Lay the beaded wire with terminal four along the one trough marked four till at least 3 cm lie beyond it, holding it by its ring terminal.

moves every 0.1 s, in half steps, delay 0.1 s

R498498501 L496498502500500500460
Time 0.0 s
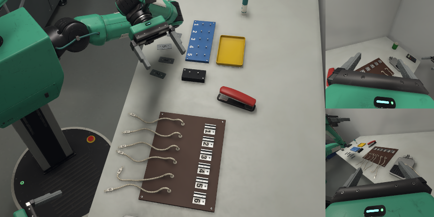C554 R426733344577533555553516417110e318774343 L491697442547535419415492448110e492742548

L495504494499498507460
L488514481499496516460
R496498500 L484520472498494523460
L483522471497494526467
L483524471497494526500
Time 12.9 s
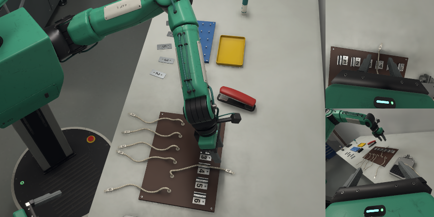C554 R426733344577533555553516417110e317774343 L528764402530595488479495402050e498680494

L481476507
L488488504
hold
hold
hold
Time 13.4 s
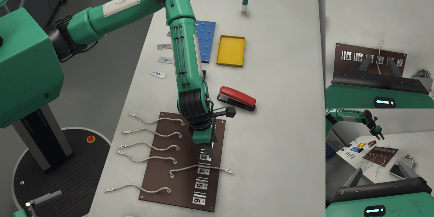C554 R426733344577533555553517417110e317774343 L525760404529595489479495402050e496677498

hold
hold
hold
hold
hold
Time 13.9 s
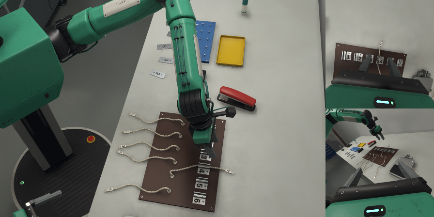C554 R426733344577533555553517417110e317774343 L525760404529595489479495402050e497677497

hold
hold
hold
hold
hold
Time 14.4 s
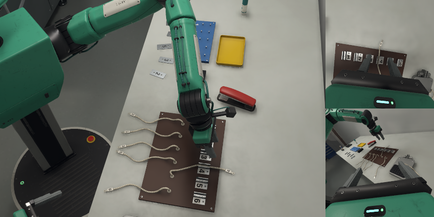C554 R426733344577533555553517417110e317774343 L525760404529595489479495402050e497677497

hold
hold
hold
hold
hold
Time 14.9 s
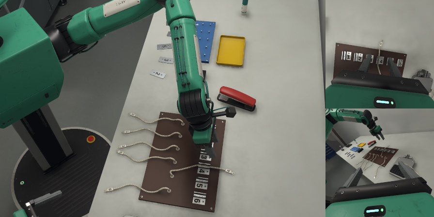C554 R426733344577533555553517417110e317774343 L525760404529595489479495402050e497677497

done
